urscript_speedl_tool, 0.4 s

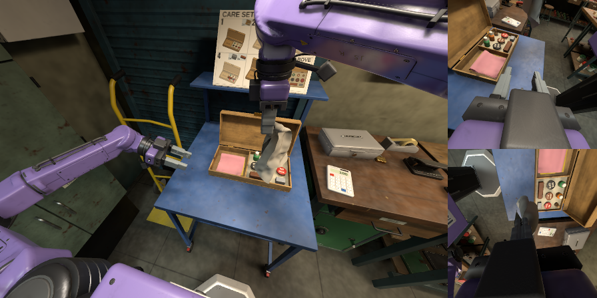R 108 220 306, 9 100 -1, 14 0 99, 3. L -138 404 361, 91 39 -11, -12 0 -99, 45. Base. Camera 1411, 0 69 72, 100 0 0

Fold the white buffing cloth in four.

speedl(in_tool([0.034, 0.008, -0.011, 0.01, -0.03, 0.04]), a=5) # right
rq_move(252) # right
speedl(in_tool([0.000, 0.000, 0.000, 0.00, 0.00, 0.00]), a=5) # left
rq_move(132) # left
set_base([0.000, 0.000, 0.000])
